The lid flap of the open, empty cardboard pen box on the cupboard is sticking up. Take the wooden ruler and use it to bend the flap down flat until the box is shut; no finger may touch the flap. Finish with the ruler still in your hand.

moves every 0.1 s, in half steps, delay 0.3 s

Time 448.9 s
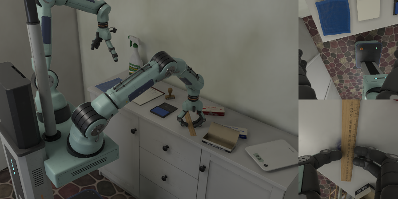C530 R562786660500600500600500508025t500474659i515522660m485522660e517664603 L435711737500600500562500421152t500619657i515381661m485381661e370613684

R500468500 L552526446500486498500
R500454500t500511494 L564532434498484498500
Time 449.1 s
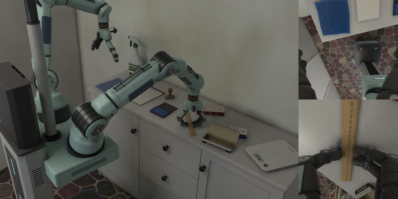C530 R562785660500600500600500508025t500475659i515522660m485522660e517664603 L437712736500600500563500422152t500619657i515381661m485381661e370613684

R502444500 L572532428498482496500
R502432498500498500500t500512494i500490496m500490496 L574532426500482496500
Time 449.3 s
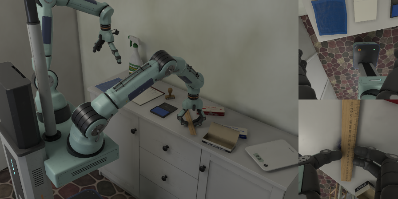C530 R562782660500600500600500508025t500474659i515522660m485522660e517663603 L441714731501600500566499425152t500619657i515381661m485381661e372613684

R504428498 L572534426500482496500
R514430492502496498500t500513493i500489495m500489495 L574534426498482496500
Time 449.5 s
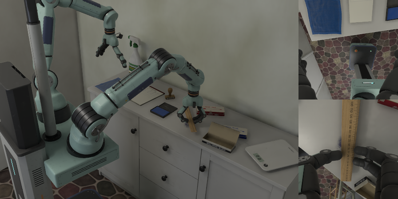C530 R562777660500600500600500508025t500474659i515522660m485522660e516660602 L448717724501600499571499429152t500619657i515381661m485381661e375613684

R526438486502492496500 L574534426498482494500
R540456474504486494500 L574534426500482494500
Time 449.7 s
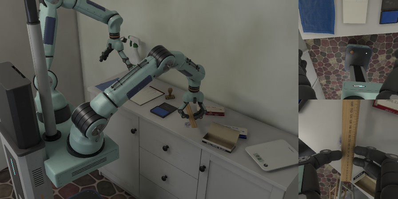C530 R562769660500600500600500509025t500474659i515522660m485522660e514656600 L456721716502600500575498434152t500619657i515381661m485381661e380614683

R554472468506482492500 L574534424498480496500
R562488464506482490500 L574534426498480496500
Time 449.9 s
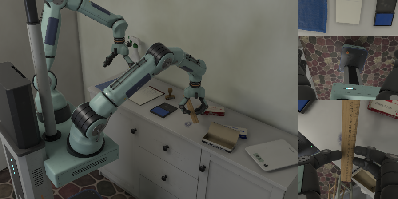C530 R564762659502600501599498511025t500474659i515522661m485522661e513652598 L464725708503600499580497440152t500619657i515381661m485381661e386614683

R564496464506482490500 L574534426498482496500
R564500464506480488500 L572534426500482496500
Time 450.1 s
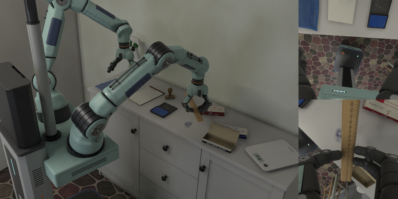C530 R569758656504600503599496517025t500474659i515522661m485522660e513650595 L472729699505600499584495446152t500619657i515381661m485381661e392615681

R564500462508480488500 L572534426500482494500
R562500462508480490500 L574532426498482494500
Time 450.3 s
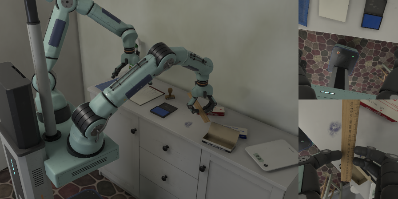C530 R576757652507600505597492523025t500474659i515522661m485522661e514649591 L480732691506600499588494452152t500619657i515381661m485381661e399616679

R564500462508480490500 L572532426498482496500
R564500464508480488500 L572534426498482496500
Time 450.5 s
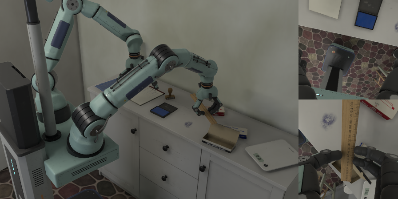C530 R583757648511599508594487530025t500474659i515522661m485522660e517650587 L487736683507600499591494458152t500619657i515381661m485381661e407618676

R564500462506480488500 L572534426498482496500e566530462
R562500464506480488500 L574534426500482494500
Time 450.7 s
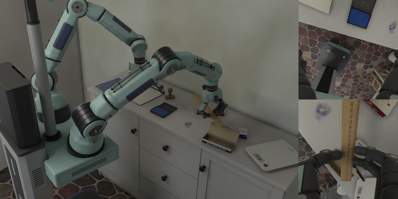C530 R589757644514598512591483537025t500474659i515522661m485522660e519651583 L495740675508600499593492465152t500619657i515381661m485381661e414620672

R562500464508480490500 L574534428500482494500e564532434
R564500462508480490500 L572534426498482496500e563534412
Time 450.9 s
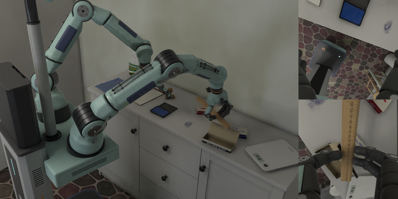C530 R596757640517597516587478543025t500474659i515522661m485522660e521652579 L503743666509600499595491471152t500619657i515381661m485381661e422622667

R564500460508480488500 L572534426498482496500e561538400
R564500464508480488500 L574534426500482494500e555546394
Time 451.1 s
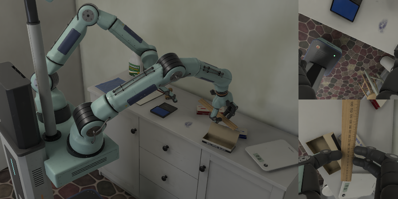C530 R605757635520596520582472551025t500474659i515522661m485522660e525655572 L513748656511599500597489480152t500619657i515381661m485381661e432628658

R564500464508480488500 L572534428500482494500e551554394
R564502462506480490500 L572540428498480496500e547564396
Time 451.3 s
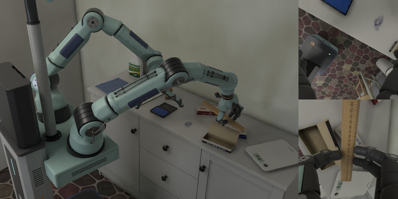C530 R610757632522595523578469555025t500474659i515522661m485522660e526657570 L518751650511599500598489485152t500619657i515381661m485381661e436630653

R564500462506480490500 L570546430498480496500e545574400
R564500464508480488500 L566556434500482494500e541586406
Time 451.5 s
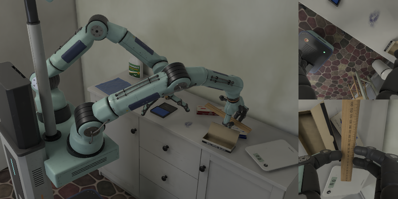C530 R617757628524593528572464559025t500474659i515522661m485522660e529660566 L526755642513599501599487492152t500619657i515381661m485381661e442635642

R562500464508482488500 L560562438500482494500e537594412
R554500468506484490500 L554564444498482496500e530598420
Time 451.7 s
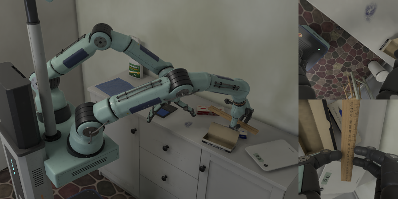C530 R624757623525592531566460564025t500474659i515522661m485522660e531665562 L534759634514599501599486500152t500619657i515381661m485381661e447642630

R546500476506486492500 L548560452498486496500e524594434
R532500484504490494500 L534544466500490496500e516568460
